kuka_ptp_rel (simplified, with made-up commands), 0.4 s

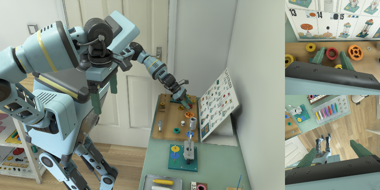R joints 22 141 38 100 149 -103 37, 328 -281 509, 0 0 -100, 0 -100 0, 110. L joints 93 84 -98 108 -134 26 44, 519 463 44, 70 -9 -71, -13 -99 0, 49. Torso joints 439. Base. Camera 633 -846 904, -27 81 -52, 95 30 -2

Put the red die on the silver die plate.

L: PTP_REL {A1 0.08, A2 0.07, A3 0.02, A4 0.09, A5 0.19, A6 0.06, A7 -0.17}
L: GRIP(9.3)
